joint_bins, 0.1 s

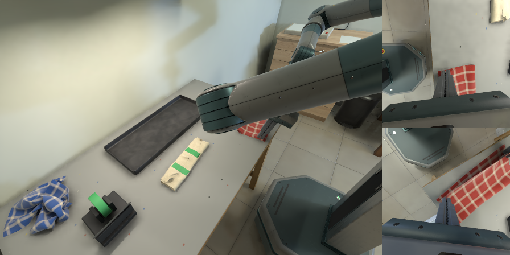R joints 64 39 -105 131 -137 75 -41, 415 -117 803, 17 14 -98, 60 77 21, 2. L joints 66 32 -114 136 36 -87 30, 382 127 803, 25 0 -97, 96 12 25, 2. Torso joints 775. Base. Camera 252 743 1378, 48 -56 -67, -79 -62 -5

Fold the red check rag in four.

127 128 128 128 126 129 129 33 127 128 128 128 128 127 130 32 128 128 128 128
